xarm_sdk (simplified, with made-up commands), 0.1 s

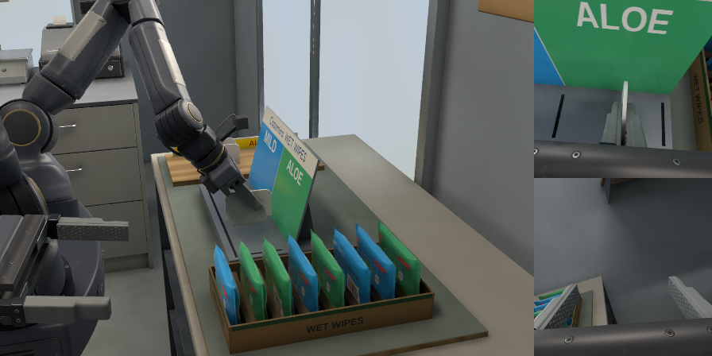R 209 -458 300, 98 -19 -7, -20 -97 -14, 110. L 477 55 108, 61 0 -79, 0 -100 0, 3. Base. Camera 234 -1009 611, 23 90 -38, 97 -25 -2
right.set_servo_cartesian([208.7, -458.0, 300.1, -117.0, -80.9, -74.4])
right.set_gripper_position(850)
left.set_servo_cartesian([477.4, 55.1, 107.6, -179.7, -37.9, -0.3])
left.set_gripper_position(25)
base.move(0.0, 0.0, 0.0)

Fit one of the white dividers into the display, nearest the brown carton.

right.set_servo_cartesian([208.9, -458.1, 300.0, -116.6, -81.0, -74.8])
left.set_servo_cartesian([478.1, 35.1, 108.1, -179.9, -38.0, -0.3])
left.set_gripper_position(0)
